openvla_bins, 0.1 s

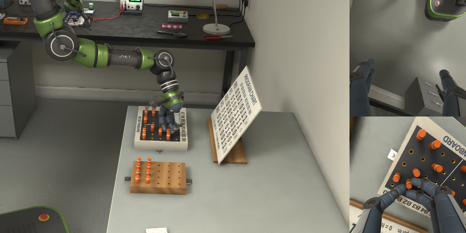R -16 44 1688, -5 88 47, -59 -41 69, 3, tips 0 -11 143, 12 15 147, -12 2 142. L -489 -429 2346, -5 88 47, -91 15 -39, 126, tips 0 75 145, 12 -74 147, -12 -74 147. Base. Camera 895, 5 -88 -47

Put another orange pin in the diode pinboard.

124 128 114 128 128 128 34 128 126 129 128 128 128 128 130 129 128 128 128 128 128 128 255 128 128 128 128 128 128 128 128 128 128 128 128
